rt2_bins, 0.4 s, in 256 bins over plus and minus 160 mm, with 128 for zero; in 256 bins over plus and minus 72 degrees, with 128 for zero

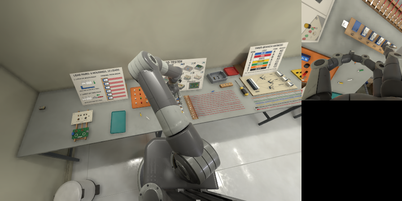R 592 -12 101, -6 -4 -100, -80 -60 7, 0, tips 0 -13 158, 30 97 176, 0 10 160, -30 95 176. Base. Camera 9 157 986, 53 0 -85, 1 -100 0

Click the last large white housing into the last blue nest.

0 150 74 100 128 128 88 255 128 128 128 128 128 128 128 128 128 128 128 128 128 128 128
